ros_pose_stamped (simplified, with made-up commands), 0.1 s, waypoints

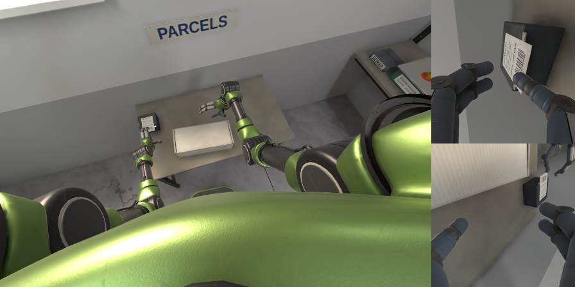R 599 -67 991, 5 74 -67, 2 67 74, 88, tips 0 -53 146, 12 52 147, -12 52 147. L 597 326 911, 96 10 -25, -25 -2 -97, 24, tips 0 21 146, 12 -20 146, -12 -20 146. Base. Head -12 69. Camera 89 -11 1814, 35 -7 -93, -20 -98 0
right_pose: {position: {x: 0.5988, y: -0.0666, z: 0.9913}, orientation: {x: 0.017, y: 0.914, z: 0.405, w: 0.020}}
right_gripper: {position: 0.0879}
right_thumb: {thumb_x: 0.0000, thumb_y: -0.0532, thumb_z: 0.1455}
right_index: {index_x: 0.0115, index_y: 0.0515, index_z: 0.1466}
right_middle: {middle_x: -0.0115, middle_y: 0.0520, middle_z: 0.1466}
left_pose: {position: {x: 0.5974, y: 0.3260, z: 0.9115}, orientation: {x: -0.587, y: 0.531, z: -0.409, w: 0.454}}
left_gripper: {position: 0.0237}
left_thumb: {thumb_x: 0.0000, thumb_y: 0.0208, thumb_z: 0.1456}
left_index: {index_x: 0.0115, index_y: -0.0201, index_z: 0.1465}
left_middle: {middle_x: -0.0115, middle_y: -0.0199, middle_z: 0.1463}
base: {forward: 0.0000, left: 0.0000, turn_left: 0.000}
head: {pan: -0.201, tilt: 1.200}

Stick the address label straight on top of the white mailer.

right_pose: {position: {x: 0.5981, y: -0.0671, z: 0.9914}, orientation: {x: 0.017, y: 0.914, z: 0.405, w: 0.020}}
right_gripper: {position: 0.0867}
right_thumb: {thumb_x: 0.0000, thumb_y: -0.0527, thumb_z: 0.1456}
right_index: {index_x: 0.0115, index_y: 0.0512, index_z: 0.1466}
right_middle: {middle_x: -0.0115, middle_y: 0.0518, middle_z: 0.1467}
left_pose: {position: {x: 0.5988, y: 0.3265, z: 0.8952}, orientation: {x: -0.587, y: 0.532, z: -0.409, w: 0.453}}
left_gripper: {position: 0.0240}
left_thumb: {thumb_x: 0.0000, thumb_y: 0.0210, thumb_z: 0.1456}
left_index: {index_x: 0.0115, index_y: -0.0205, index_z: 0.1466}
left_middle: {middle_x: -0.0115, middle_y: -0.0203, middle_z: 0.1464}
base: {forward: 0.0009, left: -0.0002, turn_left: 0.000}
head: {pan: -0.214, tilt: 1.193}
